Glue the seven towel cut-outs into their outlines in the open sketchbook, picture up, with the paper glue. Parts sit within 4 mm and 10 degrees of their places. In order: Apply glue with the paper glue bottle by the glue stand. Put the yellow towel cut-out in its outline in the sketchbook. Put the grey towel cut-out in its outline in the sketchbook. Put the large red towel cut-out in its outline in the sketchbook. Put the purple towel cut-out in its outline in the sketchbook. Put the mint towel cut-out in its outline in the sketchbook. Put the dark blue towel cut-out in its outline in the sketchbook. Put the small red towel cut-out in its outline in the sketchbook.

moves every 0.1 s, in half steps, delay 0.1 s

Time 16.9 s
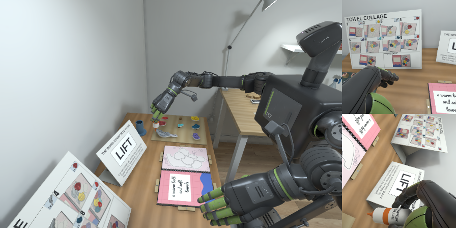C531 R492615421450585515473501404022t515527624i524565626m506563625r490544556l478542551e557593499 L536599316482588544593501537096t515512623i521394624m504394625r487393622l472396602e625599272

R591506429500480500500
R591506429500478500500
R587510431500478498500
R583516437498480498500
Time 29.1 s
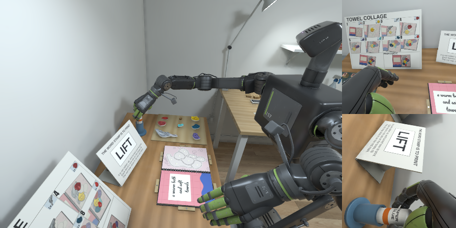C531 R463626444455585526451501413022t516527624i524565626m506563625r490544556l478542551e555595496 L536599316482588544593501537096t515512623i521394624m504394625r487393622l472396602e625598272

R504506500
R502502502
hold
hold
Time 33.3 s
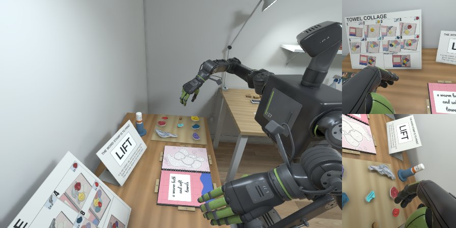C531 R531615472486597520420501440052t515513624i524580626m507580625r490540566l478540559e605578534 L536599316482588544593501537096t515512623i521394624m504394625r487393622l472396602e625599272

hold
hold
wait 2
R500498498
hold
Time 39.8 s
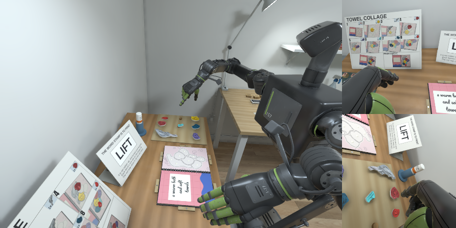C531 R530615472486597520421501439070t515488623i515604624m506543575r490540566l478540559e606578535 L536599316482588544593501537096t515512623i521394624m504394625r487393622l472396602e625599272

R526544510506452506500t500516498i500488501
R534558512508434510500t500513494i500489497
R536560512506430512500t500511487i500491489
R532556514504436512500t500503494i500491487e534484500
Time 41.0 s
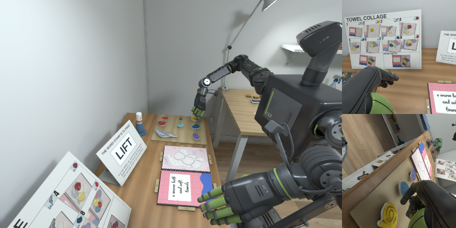C531 R543644477459591494512499401026t515518611i515576614m506543572r490540564l479540558e619573536 L536599316482588544593501537096t515512623i521394624m504394625r487393622l472396602e625599272

Ri501497499m500500497r500500497
Rt500494498i499507497m500500504r500500502l500500502
Rt499489501i498511499r500501503l500499503
hold
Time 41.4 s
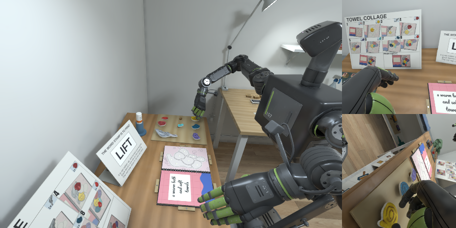C531 R544644477459591494512499401018t516523609i517571611m506543570r490540562l479540556e619573536 L536599316482588544593501537096t515512623i521394624m504394625r487393622l472396602e625599272

Rr500500502
Rl500500501
R498510500502498500500
R496524500502496500500
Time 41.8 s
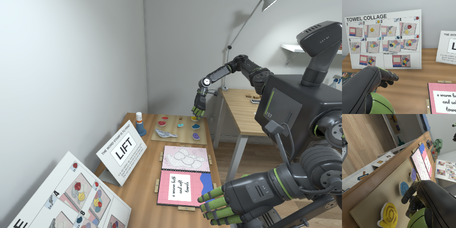C531 R543644477459591494512499401033t515513610i515580611m506543575r490540566l479539560e618573536 L536599316482588544593501537096t515512623i521394624m504394625r487393622l472396602e625598272

R496528500
R498522502
R502512500
hold
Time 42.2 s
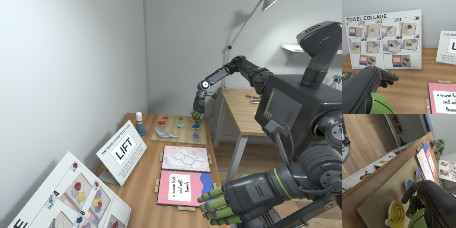C531 R543650477459591494514500401033t515513610i515580611m506543575r490540566l478539560e616575536 L536599316482588544593501537096t515512623i521394624m504394625r487393622l472396602e625599272

hold
hold
Rt501504497i501495497
hold
Rt501504497
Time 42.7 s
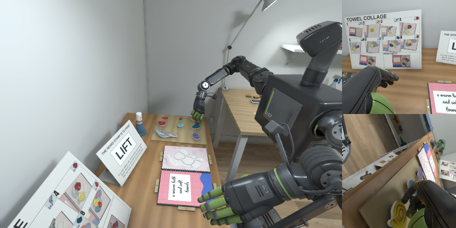C531 R543650477459591494514500401032t515514609i515579610m506543575r490540566l478539560e616575536 L536599316482588544593501537096t515512623i521394624m504394625r487393622l472396602e625599272

Rt501503498i501495499
Rt500502499i500499499
Rt500503499i500497499m500500499r500500499l500500499
Rt500504500i501496499m500500497r500500497l501500497
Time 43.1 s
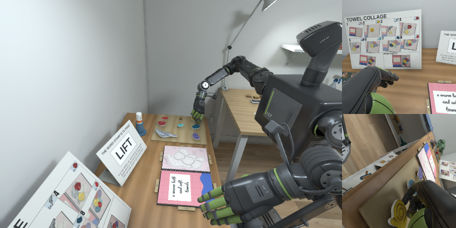C531 R543650477459591494514500401026t516518606i516575608m506543575r490540566l478539560e616575536 L536599316482588544593501537096t515512623i521394624m504394625r487393622l472396602e625599272

hold
Rm500500497r500500497
Rt500504499i500496499m500500497r500500497l501501497
Rm500500497
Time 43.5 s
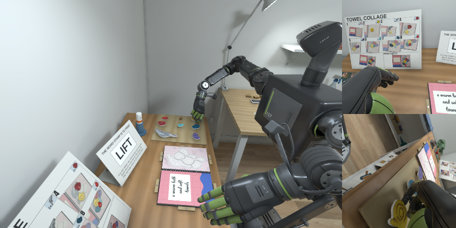C531 R543650477459591494514500401025t516518607i517575607m506543571r490540563l479539557e616575536 L536599316482588544593501537096t515512623i521394624m504394625r487393622l472396602e625599272

R500496500m500500497r500500497
R500490500m500500497r500501497l500500498
R500484496500498500500
R498476484500496500500m500500497l500501498
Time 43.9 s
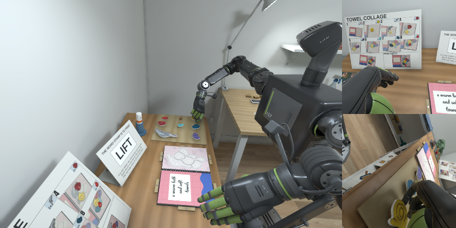C531 R543649477459591494514500401025t516519607i516575607m506543567r490540559l479540554e616575536 L536599316482588544593501537096t515512623i521394624m504394625r487393622l472396602e625599272

R494470466500492500500
R487470434500484500500m500501498r499501499l500501499
R479472406500478500500
R475478392498474500500
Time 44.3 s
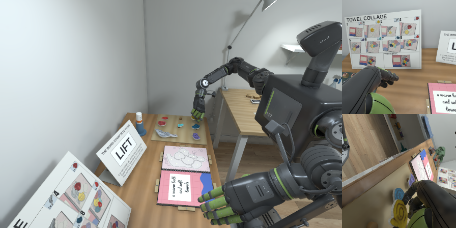C531 R540642463460591490525500403025t516519607i516575607m506544565r490541558l479541552e607579535 L537599316482588544593501537096t515512623i521394624m504394625r487393622l472396602e625599272

R475486388498472500500
R475490384500472500500
R475492380500472500500
R475498378498470500500e389542429
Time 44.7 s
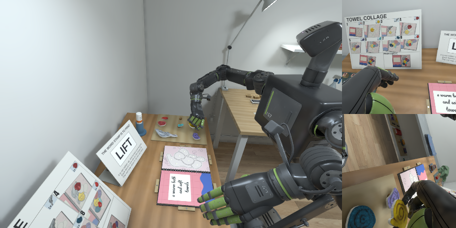C531 R535640438463591481545499411025t516519607i516575607m506544564r490541558l478541552e584591525 L536599316482588544593501537096t515512623i521394624m504394625r487393622l472396602e625598272

R477502378498470500500e393532417
R477504384500472500500e405526413
R479508388500472500500e415526405
R479516388498472500500e425526397
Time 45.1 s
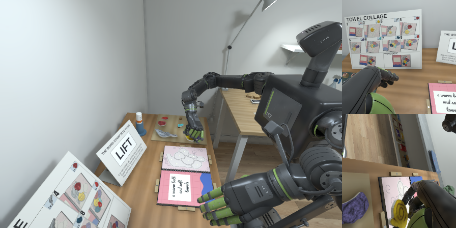C531 R530641414468591474562499421025t516519607i516575607m506544564r490541558l478541552e567596511 L536599316482588544593501537096t515512623i521394624m504394625r487393622l472396602e625599272

R479524392498474500500e437526393
R483528412498480500500e457522410
R489528440498486502500
R494522472500492502500
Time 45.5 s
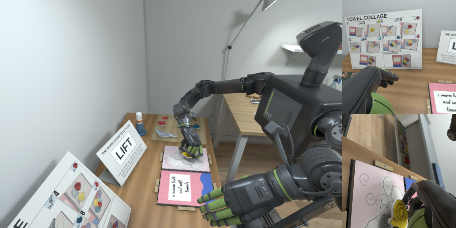C531 R526647392475591468575497434025t516519607i516575607m506544564r490541558l478541552e553601489 L536600316482588544593500537096t515512623i521394624m504394625r487393622l472396602e625599272

R500514492
R502506502
hold
R502498502
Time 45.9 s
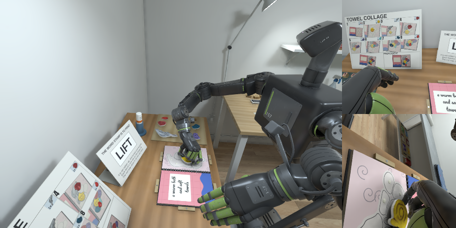C531 R525650390475591467576498435025t516519607i516575607m506544564r490541558l478541552e552603484 L536599316482588544593501537096t515512623i521394624m504394625r487393622l472396602e625598272

hold
R502496502498500500500
hold
R504498504496500500500
R504500502
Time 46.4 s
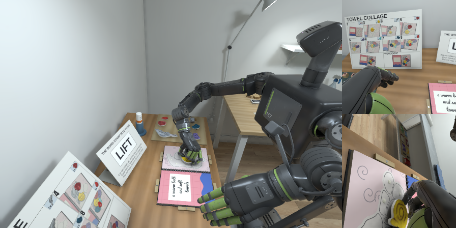C531 R525650390475591466576497435025t516519607i516575607m506544564r490541558l478541552e552603484 L536599316482588544593501537096t515512623i521394624m504394625r487393622l472396602e625598272

R502502502
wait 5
R502500504
hold
hold
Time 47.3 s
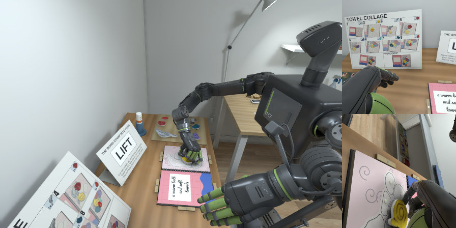C531 R526651390475590465576496435025t516519606i516575607m506544564r490541558l478541552e553604485 L536599316482588544593501537096t515512623i521394624m504394625r487393622l472396602e625598272

Rt501503500r500501499
R502498502t500501500i500498500r500501500
Rt500499500i500501500r500499500
Rt499498501i500503500r500499500
Rt499496502i499504501
hold
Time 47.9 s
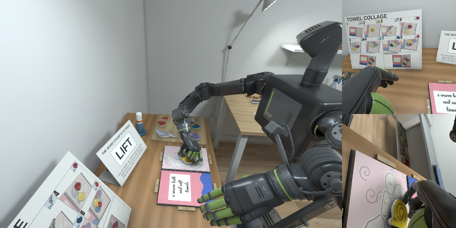C531 R526651390475590465576496435027t515518607i516576608m506544564r490541558l478541552e553604485 L536599316482588544593501537096t515512623i521394624m504394625r487393622l472396602e625598272

R500498502t500497502
Rt500497502
Rt501497502
R500498502
R500496502t501497501
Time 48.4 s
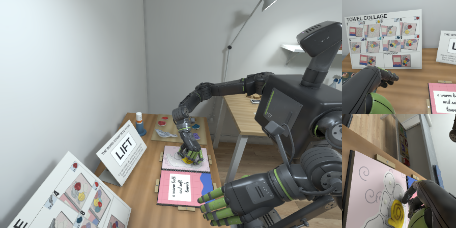C531 R526650390475590466576497435031t514516608i516579609m506544564r490541558l478541552e553604485 L536599316482588544593501537096t515512623i521394624m504394625r487393622l472396602e625598272

R500492502t501497501
R502486502
R498474510500506500500t501500500m500500502r500500502l500500502
R488466524500516500500t500501499m500499506r500498503
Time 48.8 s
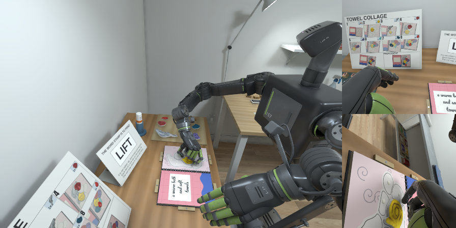C531 R525648390475591466576496435034t515513610i516579609m506544564r490541558l478541552e553603486 L536599316482588544593500537096t515512623i521394624m504394625r487393622l472396602e625598272

R471464550500532502500m500499507r500499506l500499505
R453468575500550502500m500500506
R441478593500564500500i500500501m500500504l500500503e533470572
R437486599500570500500m500500503r500500502l500500502e537472568
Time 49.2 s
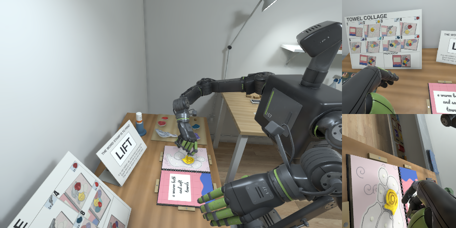C531 R519642401467590473559498419032t515514609i516579609m506543571r490540563l478540556e556599495 L536599316482588544593501537096t515512623i521394624m504394625r487393622l472396602e625598272

R435494601502570500500r500500502e537478558
R433500601502570500500e533478548
R439508591502564500500
R449512577500554500500r500500501l501499501
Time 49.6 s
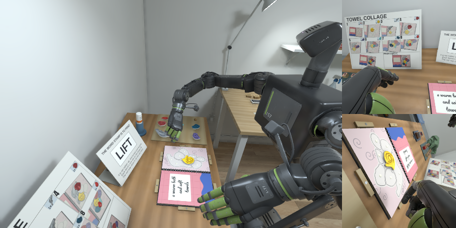C531 R502641426459591498503499400032t515514609i516579610m506543574r490540565l478540558e565593510 L536599316482588544593501537096t515512623i521394624m504394625r487393622l472396602e625599272

R465514554500538500500
R482514532502522500500
R494508512502510500500
hold
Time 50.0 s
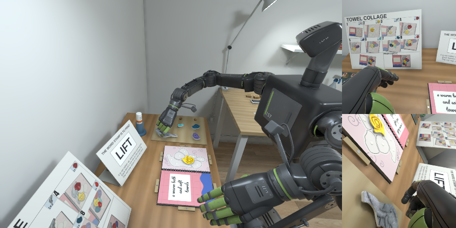C531 R495645436460591508478499402032t515514609i516579610m506543574r490540566l479539559e567593512 L536599316482588544593501537096t515512623i521394624m504394625r487393622l472396602e625599272

R502498500
hold
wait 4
R500498500
hold
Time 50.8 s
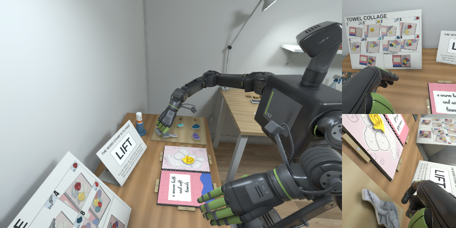C531 R495645436460591509477499403032t515514609i516579610m506543574r490540566l479539559e567593512 L536599316482588544593501537096t515512623i521394624m504394625r487393622l472396602e625599272

R502498500
hold
R504502500
R504512500500500502500
R504522500
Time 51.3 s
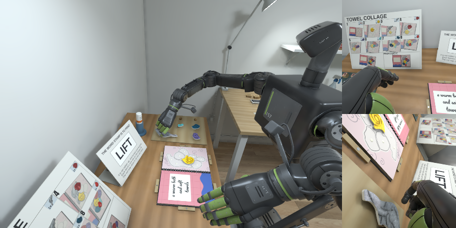C531 R495646436459591509478499403032t515514609i516579610m506543574r490540566l479539559e567594511 L536599316482588544593501537096t515512623i521394624m504394625r487393622l472396602e625599272

R504522500
R502516500
R502508500
hold
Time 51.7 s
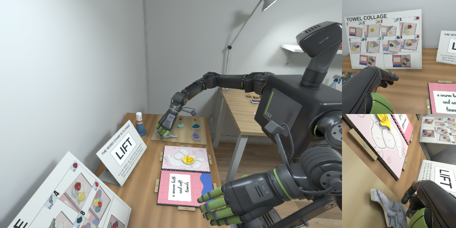C531 R495650436459591509478499403032t515514609i516579610m506543574r490540566l479539559e567596511 L536599316482588544593501537096t515512623i521394624m504394625r487393622l472396602e625599272

hold
Rt501503498i501498498
Rt501505498i501496498
Rt501505498i501496498
Rt501505499i500496499
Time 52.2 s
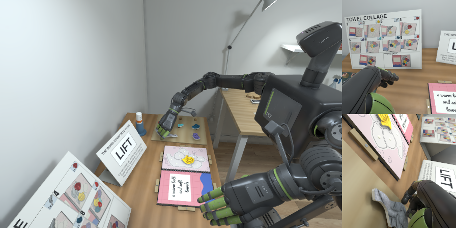C531 R495650436459591509478499403027t516518607i516576608m506543574r490540566l479539559e567596511 L536599316482588544593501537096t515512623i521394624m504394625r487393622l472396602e625599272

Rt500500499i500495500
Rt500499500i500495500
Rt500501500i500499500
Rt500504500i500499499m500500497r500500498l500500498
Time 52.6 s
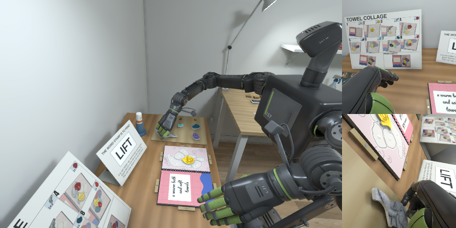C531 R495650436459591509478499403025t516517607i517573608m506543574r490540566l479539559e567596511 L536599316482588544593501537096t515512623i521394624m504394625r487393622l472396602e625599272

Rt500503499i500500499r500500497
Rt500504499i500498499m500500497l501500497
Rm500500497r500500497
Rr500501498l500501498
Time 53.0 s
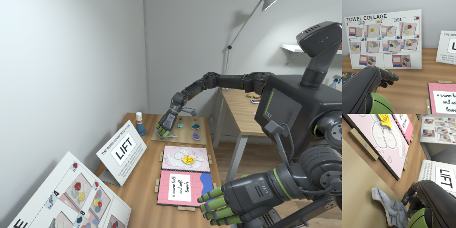C531 R495650436459591509478499403024t516519606i516574607m506543571r490540563l479539557e567596511 L536599316482588544593501537096t515512623i521394624m504394625r487393622l472396602e625599272

Rm500500498r500501498
Ri501497499m500500498l500501499
Ri501496499r500501498l500501499
Rt501504499m500501498r500501498l500501498
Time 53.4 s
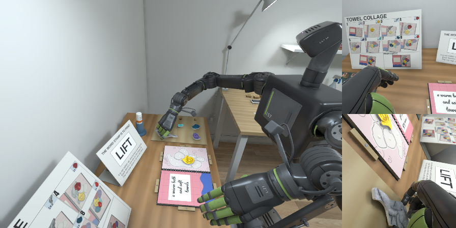C531 R495650436459591509478499403024t516519606i517574607m506543568r490540561l478540555e567596511 L536599316482588544593501537096t515512623i521394624m504394625r487393622l472396602e625599272

Rm500501498r500501498
Rm500501498r500501498
Rt500502500i500498500m500500499
R502494500m500500501r500500501
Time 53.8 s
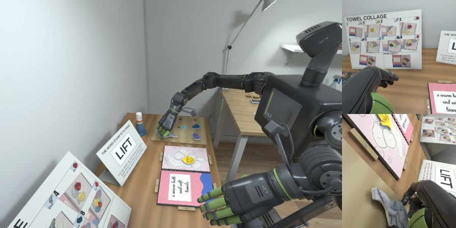C531 R495650436459591509478499403024t516520606i517573607m506545566r490542559l478541553e567596511 L536599316482588544593501537096t515512623i521394624m504394625r487393622l472396602e625599272

R502488500l501499501
R504480496500502500500t500502499
R506470486
R512464464500504502500
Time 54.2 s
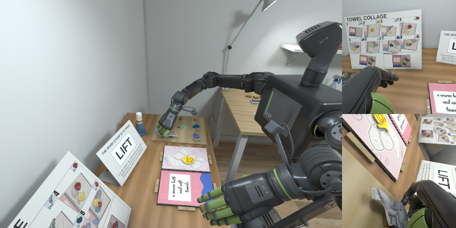C531 R495647435459591509477499403024t516520607i517574608m506544567r490541560l479540554e567595511 L536599316482588544593501537096t515512623i521394624m504394625r487393622l472396602e625599272

R523462430500508500500
R531468402498510500500
R537480386498512502500e453508435
R539496382500512502500
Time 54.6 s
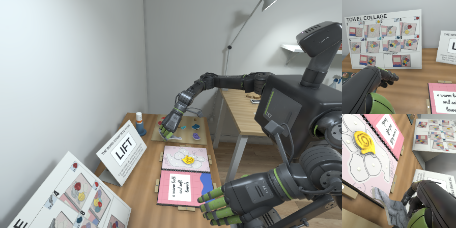C531 R500640418460591511471498404024t516520606i517574608m506544567r490541560l479540554e561595505 L536599316482588544593501537096t515512623i521394624m504394625r487393622l472396602e625599272

R539510382500512500500
R535524394498512500500
R529534418498508502500
R521534446498506502500
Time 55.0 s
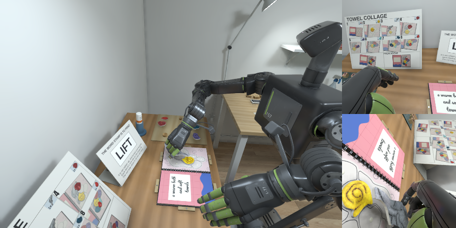C531 R509645392461591514462498407024t516520606i517574608m506544567r490541560l479540554e551603483 L536600316482588544593500537096t515512623i521394624m504394625r487393622l472396602e625598272

R510526474
R506516492
R502506500
R502500500
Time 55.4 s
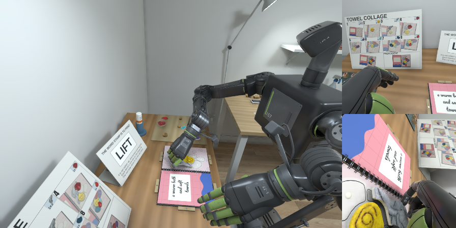C531 R510649388460591514461497408024t516520606i517574608m506544567r490541560l479540554e551606479 L536599316482588544593501537096t515512623i521394624m504394625r487393622l472396602e625598272

hold
R502498502
hold
hold
R502498504
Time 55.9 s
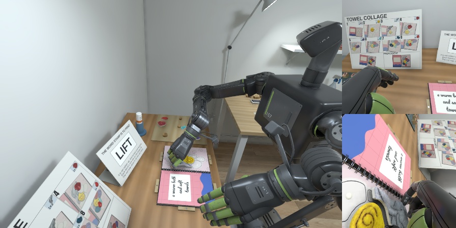C531 R510649388460591514461497408024t516520606i517574608m506544567r490541560l479540554e551606479 L536599316482588544593501537096t515512623i521394624m504394625r487393622l472396602e625598272

hold
R502498504
hold
hold
R500500502500500498500
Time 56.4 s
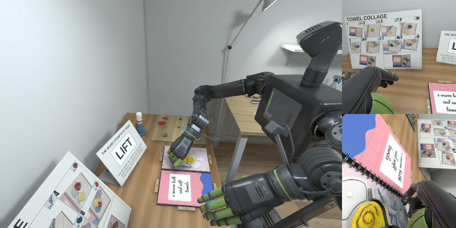C531 R510649389460591514461497408024t516520606i517574608m506544567r490541560l479540554e551606479 L536599316482588544593501537096t515512623i521394624m504394625r487393622l472396602e625598272

R498502502
R500504500
R502506502
hold
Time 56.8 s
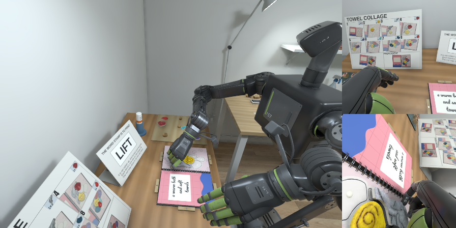C531 R510651388461591514461498408024t516520606i517574608m506544567r490541560l479540554e551606479 L536599316482588544593501537096t515512623i521394624m504394625r487393622l472396602e625598272

hold
Rt500501500m500500501
Ri500499500
Rt500499500i500501500m500500499
Rt499497501i500503500m500500499
Rt499496502i500504500
hold
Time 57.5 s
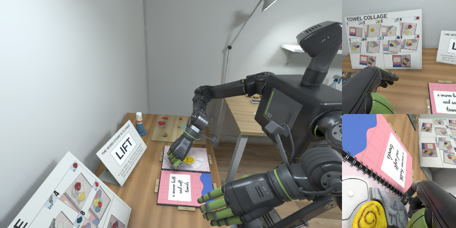C531 R510651389461591514461498408026t516519607i517575608m506545567r490541560l479540554e551606479 L536599316482588544593501537096t515512623i521394624m504394625r487393622l472396602e625598272

hold
Rt500498501
Rt500497501
hold
R502500502t501497501
R502498502
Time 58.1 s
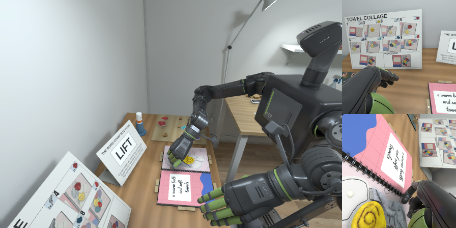C531 R510651388461591514461498408030t515516608i517578608m506544567r490541560l479540554e551606479 L536599316482588544593501537096t515512623i521394624m504394625r487393622l472396602e625598272

R502494502
R502488502t502498501
R500482502t501500500m500500501
R502484502t500501499m500499504r500500502l500500502
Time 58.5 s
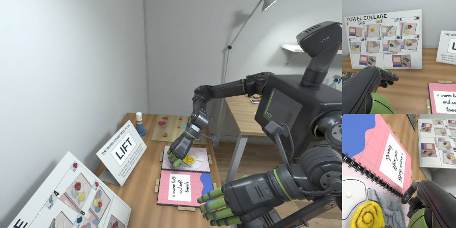C531 R510649389461591514461498408032t516514609i517578608m506544567r490541560l479540554e551605479 L536599316482588544593501537096t515512623i521394624m504394625r487393622l472396602e625598272

Ri499500500m500499505r500499504l500500503
Rm500499505r500499505
R500498502m500500504r500499503
Rr500500502l500500502
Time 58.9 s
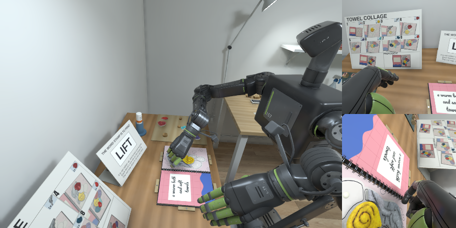C531 R510648389461591514461498408030t516515608i516578608m506543573r490540565l479540557e551605479 L536599316482588544593501537096t515512623i521394624m504394625r487393622l472396602e625598272

hold
R502498500
Rl500499501
hold
hold
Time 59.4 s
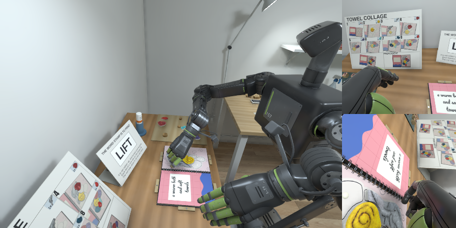C531 R510648388461591514461498408031t516515608i516578608m506544574r490541566l478539559e551605479 L536599316482588544593501537096t515512623i521394624m504394625r487393622l472396602e625598272

R502492502t499497503i499504505
R500484504
R498474514500510500500t499497503e494482502
R494470528500524500500t500499502i500500501
R489474552500542500500
